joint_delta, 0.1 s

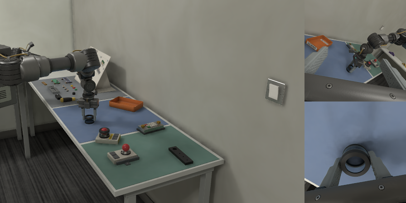R joints 92 15 -122 79 -59 8 -58, 576 -171 26, 0 0 -100, 56 -83 0, 55. L joints 37 44 -14 107 -53 16 -97, 570 196 317, 38 -92 -7, -86 -38 35, 110. Torso joints 724. Base. Camera -680 -1577 826, 75 56 -35, 61 -79 3

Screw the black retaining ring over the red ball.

R510504504512493502506497 L500500500501500500500500 B500500500
